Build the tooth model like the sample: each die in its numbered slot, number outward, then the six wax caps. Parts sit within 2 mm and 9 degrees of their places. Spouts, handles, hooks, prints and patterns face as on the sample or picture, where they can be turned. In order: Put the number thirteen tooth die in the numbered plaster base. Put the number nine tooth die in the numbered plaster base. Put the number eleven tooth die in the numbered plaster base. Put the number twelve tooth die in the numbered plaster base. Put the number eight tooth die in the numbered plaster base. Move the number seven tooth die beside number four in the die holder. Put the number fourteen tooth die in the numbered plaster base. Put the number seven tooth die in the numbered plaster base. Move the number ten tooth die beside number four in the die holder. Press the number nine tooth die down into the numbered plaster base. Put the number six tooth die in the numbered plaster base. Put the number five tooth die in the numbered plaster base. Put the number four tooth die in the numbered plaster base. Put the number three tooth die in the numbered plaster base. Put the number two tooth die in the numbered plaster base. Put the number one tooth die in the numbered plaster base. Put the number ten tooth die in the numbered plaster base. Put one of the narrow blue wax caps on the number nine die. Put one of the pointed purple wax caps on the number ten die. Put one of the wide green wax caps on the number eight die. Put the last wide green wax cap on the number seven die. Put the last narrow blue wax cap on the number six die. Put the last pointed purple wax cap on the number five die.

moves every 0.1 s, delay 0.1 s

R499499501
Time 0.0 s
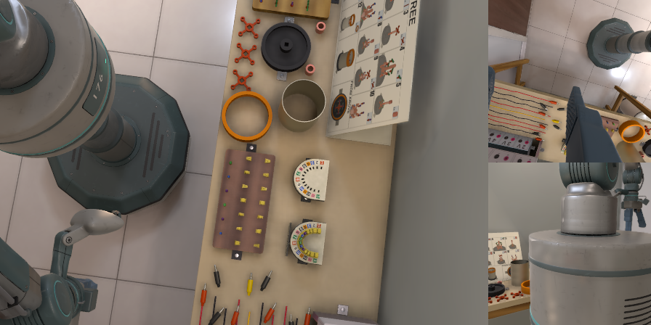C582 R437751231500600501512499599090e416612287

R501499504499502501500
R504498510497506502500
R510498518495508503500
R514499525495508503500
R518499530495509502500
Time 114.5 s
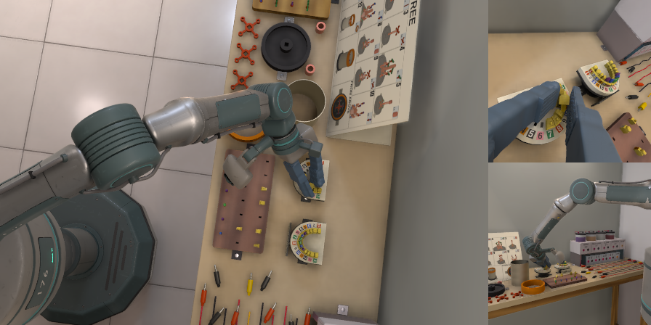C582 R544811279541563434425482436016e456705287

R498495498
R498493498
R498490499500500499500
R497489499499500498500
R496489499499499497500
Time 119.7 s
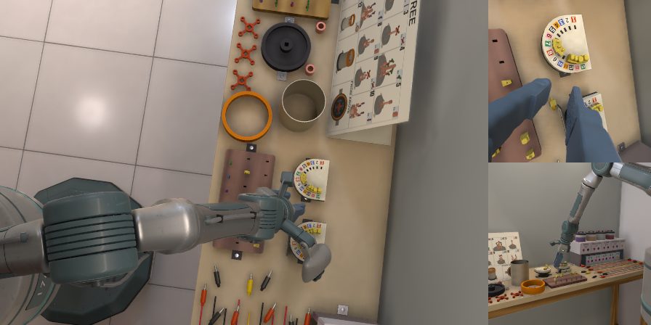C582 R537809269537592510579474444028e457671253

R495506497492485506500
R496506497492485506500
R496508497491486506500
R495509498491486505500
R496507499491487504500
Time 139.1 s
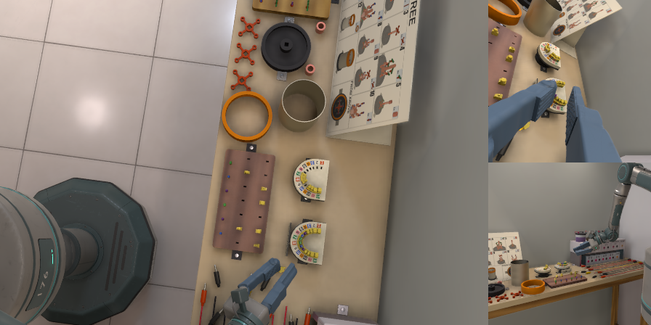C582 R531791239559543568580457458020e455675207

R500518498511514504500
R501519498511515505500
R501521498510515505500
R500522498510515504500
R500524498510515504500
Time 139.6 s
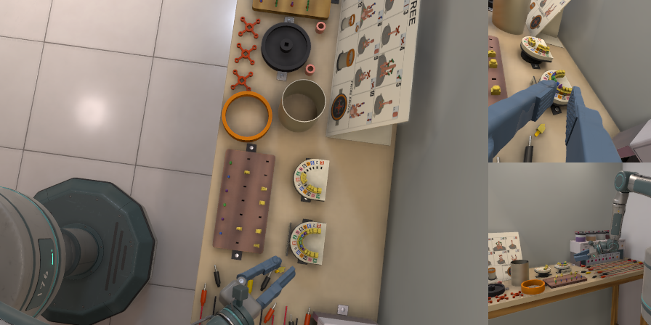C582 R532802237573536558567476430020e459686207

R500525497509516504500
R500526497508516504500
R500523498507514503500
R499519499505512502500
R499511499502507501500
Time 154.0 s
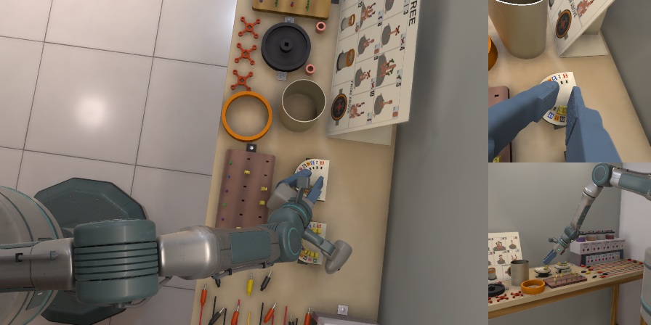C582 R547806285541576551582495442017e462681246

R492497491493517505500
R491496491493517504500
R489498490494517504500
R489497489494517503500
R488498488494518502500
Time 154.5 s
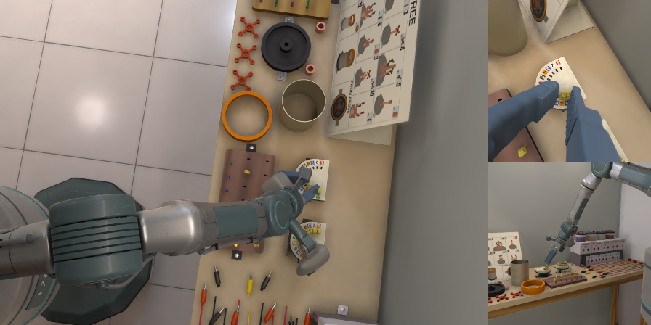C582 R543805281546585527560493420017e457673253

R486498488494518501500
R485500488494518501500
R484500487494517500500
R484499487495517498500
R483499487495518497500
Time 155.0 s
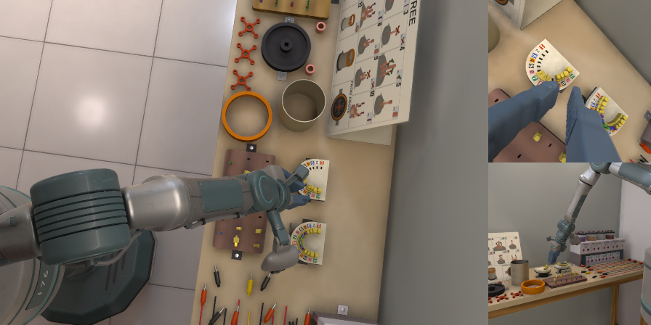C582 R538804275548587501530484406017e454669260

R484499486494518497500
R484499486494518497500
R484499486494518496500
R483500486494517496500
R483499486494517495500
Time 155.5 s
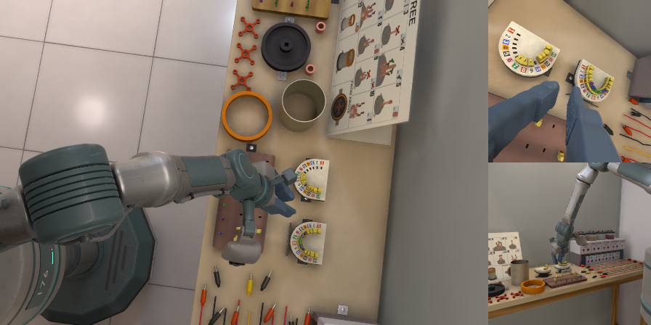C582 R531804268550583476497474404017e451668267

R483499487494517494500
R483500487494517493500
R484500488493516493500
R484500488493516493500
R484500488493516492500
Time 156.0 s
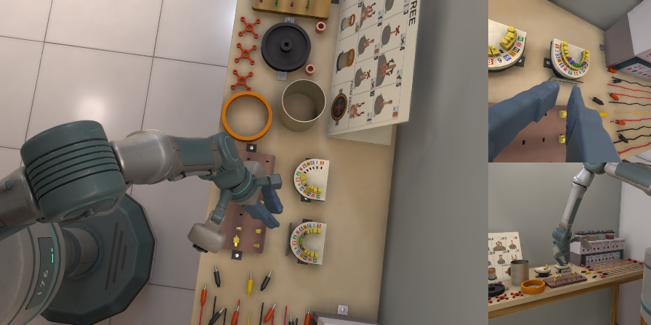C582 R523804261548574454467466412017e451672274

R484500488493516492500
R484501489493516492500
R485501490493515491500
R485501490493515491500
R485502490493515491500
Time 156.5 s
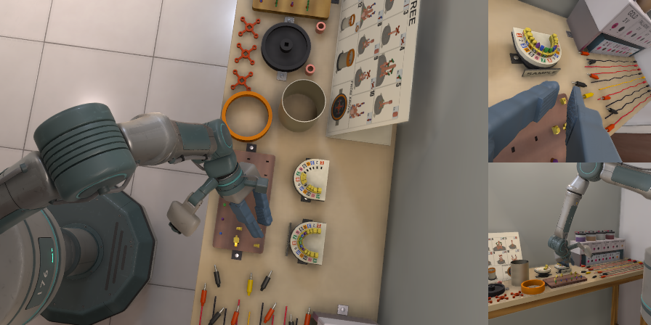C582 R514805255540559430435464433017e452681281

R485502491494515491500
R486503492494515490500
R487503493494515490500
R487504493494516491500
R488504494494516491500
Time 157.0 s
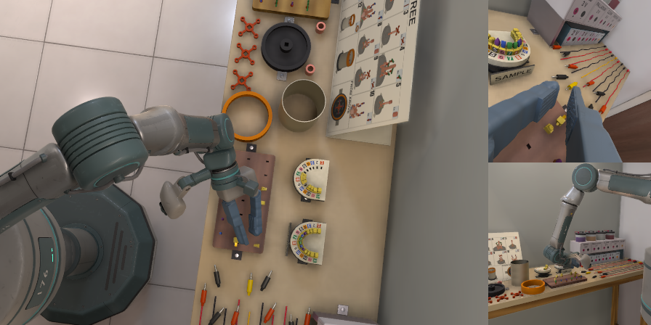C582 R507807251527543414414471459017e454693286

R489505494495516491500
R490505495496516491500
R491505496496516491500
R492506497497516492500
R494506498498515492500
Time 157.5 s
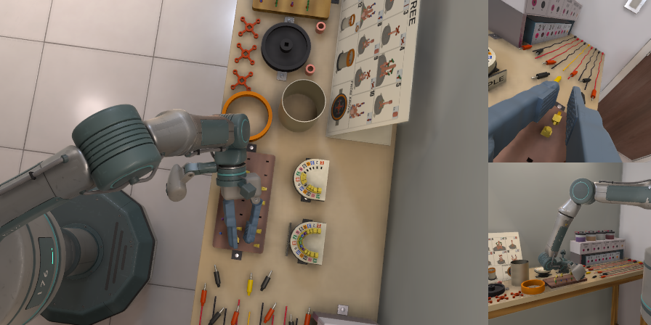C582 R502810248505532406402485490017e457707286

R495506499498514493500
R496504499499509496500
hold
hold
R499502500
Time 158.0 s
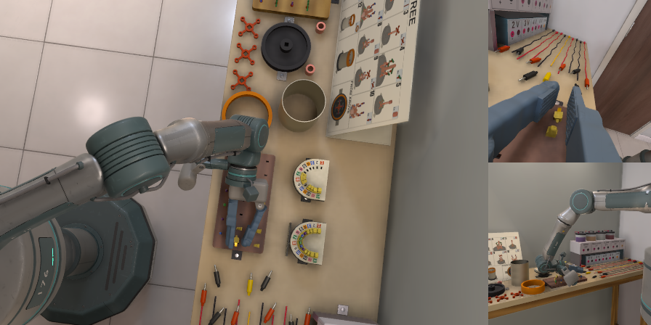C582 R501813248489530405401494510017e458716284

R499507500
R498509499
R498508498
R499505499
R500503499
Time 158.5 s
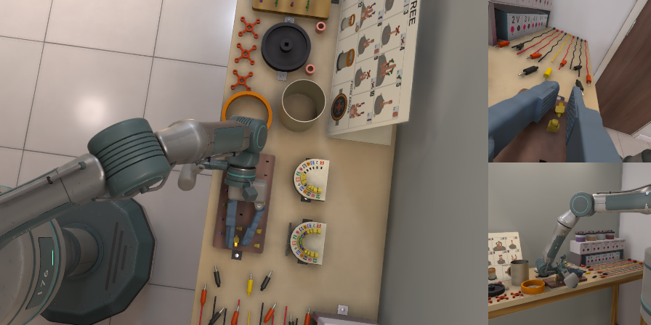C582 R500817248489530405401494509017e458719284

hold
R499500499
R499499499500500500494
hold
R499499499
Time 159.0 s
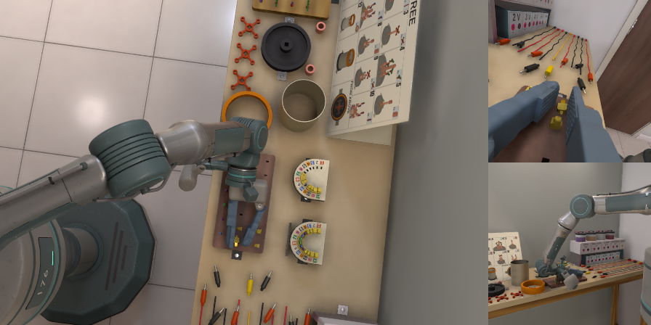C582 R501818248489530405401494509017e458721284

hold
hold
hold
hold
hold
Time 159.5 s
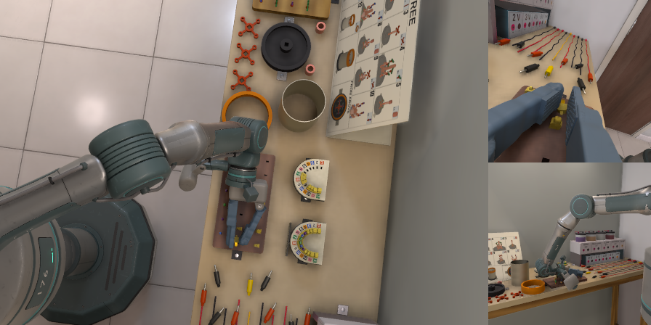C582 R501818248489530405401494509011e458721284

hold
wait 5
R499497499
R498495499
R498493499
R498491500
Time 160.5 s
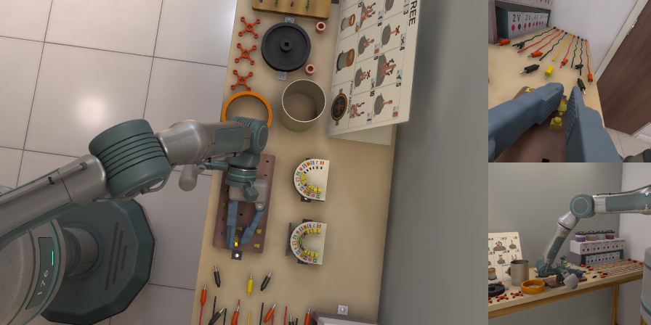C582 R501818248489530405401494509011e458720284

R499489500
R499490499
R499493499
R499497499
hold
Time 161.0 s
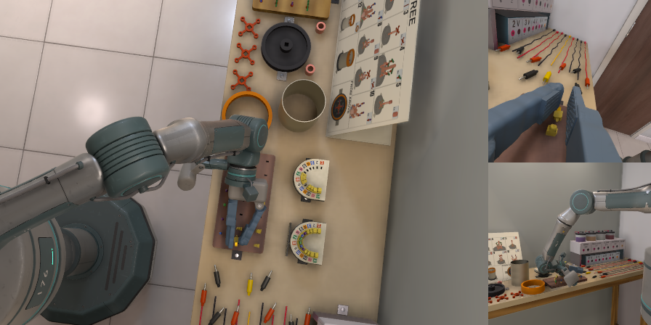C582 R501814248489530405401494509011e458716284

hold
R499501499500500500504
R499504499500499501500
R498507499
R498507499
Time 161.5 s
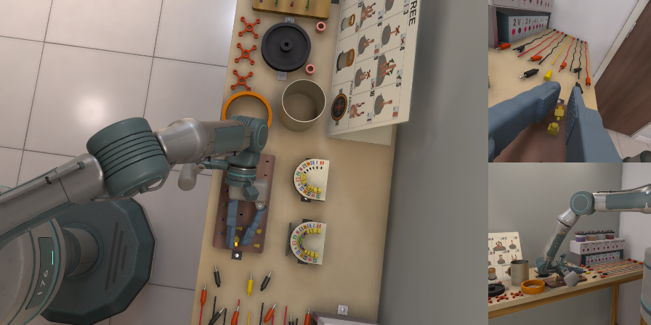C582 R501815248490530405401493509015e458717284

R499505499
R500504499500500500495
R500503499
R499502499
R499502499
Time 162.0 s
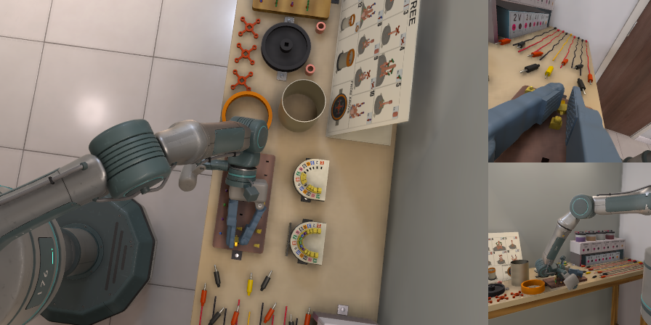C582 R501818248489529405401493509010e458721284

hold
R499503499
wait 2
R499500499
R499498500
R499496500
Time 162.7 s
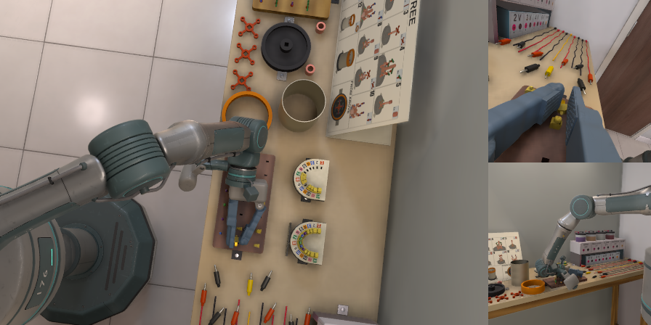C582 R501818248490529405401493509010e458722284

R498495499
R498493499
R498491499
R499490499
R499490499
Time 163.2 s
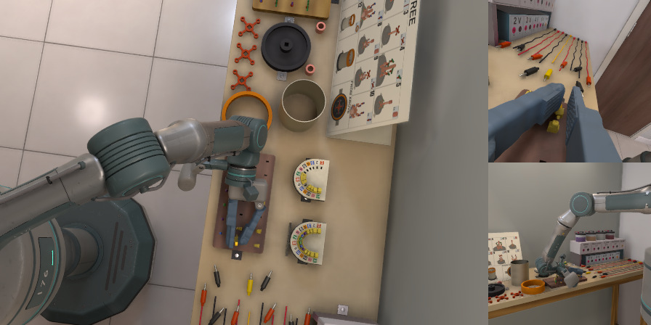C582 R501815248490530405401493509009e458718284

R499493499
hold
hold
hold
R504497497505502500506
R510495494510503500500
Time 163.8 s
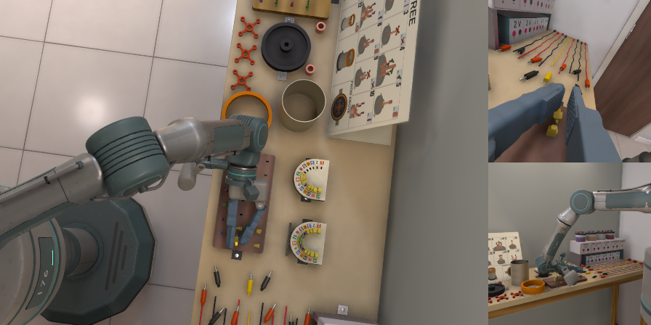C582 R501813248490530405401493509009e458716284

R519493491512503500500
R523496489513503501500
R519502492512503501500
R511508494510502500500
R504507497506501499500
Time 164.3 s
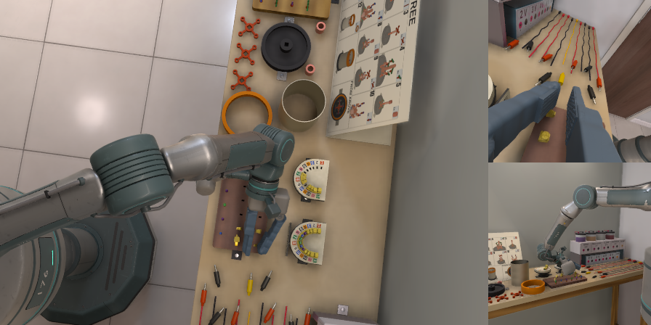C582 R511813244483548414401489513015e462710276

hold
hold
hold
R499503499
R498506499
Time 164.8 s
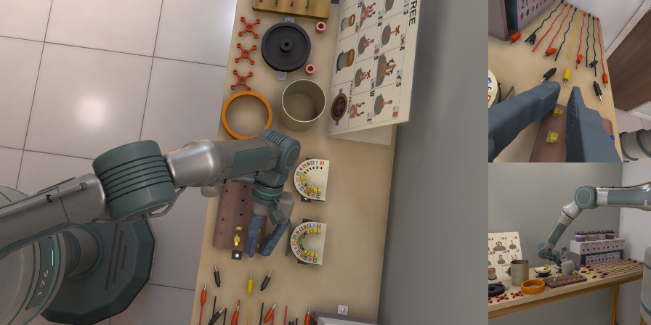C582 R512815244483553417401489513015e462710274

R498507499
R499506499
R500504499
R500503499
hold
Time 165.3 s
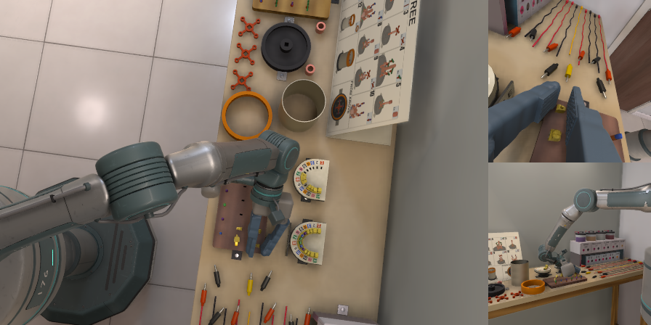C582 R512818244483553417401489513015e463714274

hold
R499499499500500500494
hold
hold
R499499499
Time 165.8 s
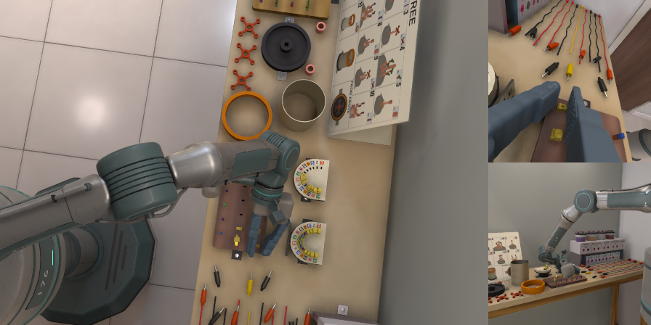C582 R512819244483553417402489513014e463715274

hold
hold
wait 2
R499497499
R499495499
R498491500
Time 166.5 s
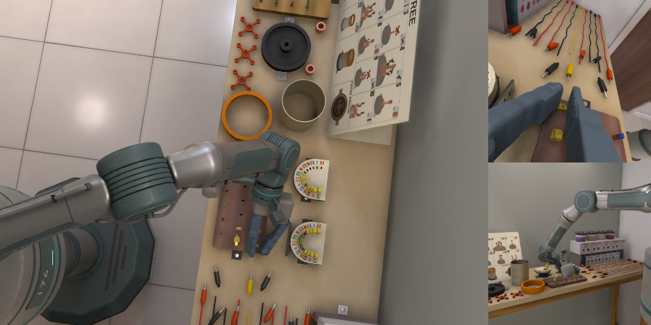C582 R512819244483553417402489513011e463715274

R498487500500499500500
R499483499501495502500
R501478499502490503500
R503474500503486504500
R504471502504484505500
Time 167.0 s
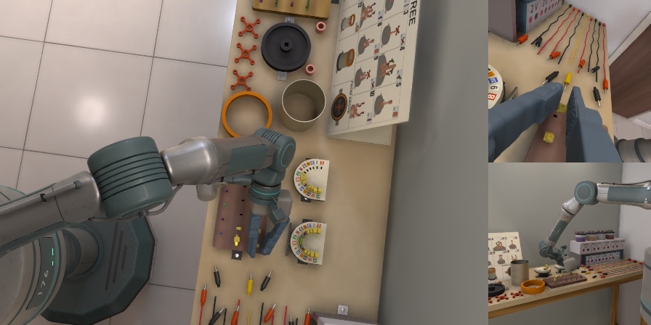C582 R513811244490554416401485502011e462705275

R505471503505483505500
R506472504506483505500
R507474505506483505500
R507475506506483505500
R508478508507483504500
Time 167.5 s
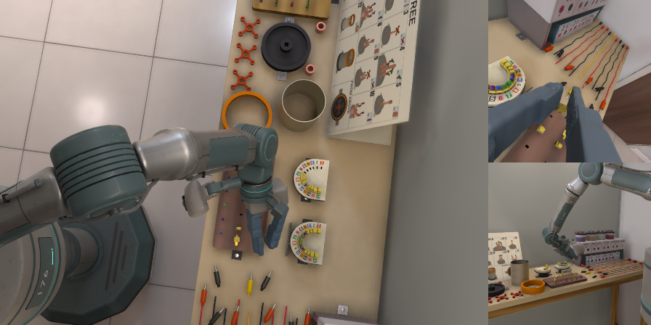C582 R516798246509561421407478472011e456683274

R509479510507484504500
R509481510507484504500
R510483511507483503500
R510484512507483503500
R510485513507483503500
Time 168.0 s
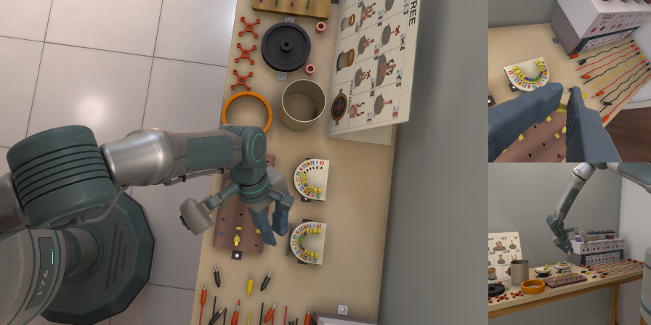C582 R522787253529573438425477438011e449666271

R511487513507483503500
R510489514506482503500
R511491515506482502500
R511492516506482502500
R511494516506482502500
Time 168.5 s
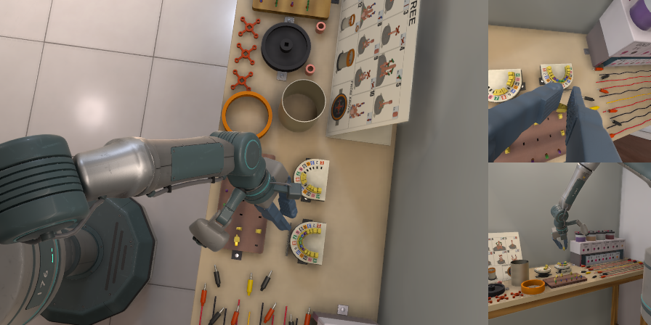C582 R528781261542581458450482415011e443657267

R511495516506482501500
R511497516506482501500
R510497517505482501500
R510499516505482500500
R510501516505482499500
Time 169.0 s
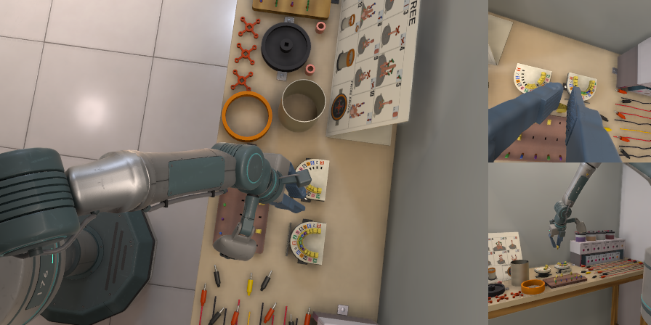C582 R535780271550585482483490402011e442653263

R510503516505481499500
R509504516505481498500
R508505515505482497500
R507507516505482497500
R507509515504482497500
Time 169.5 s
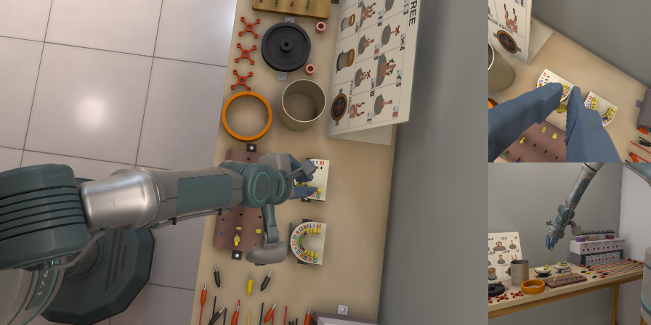C582 R540783280554584508517499401011e445655259

R506510514504482496500
R506511513505482494500
R505512512505483493500
R504514511505484492500
R504515511505484491500
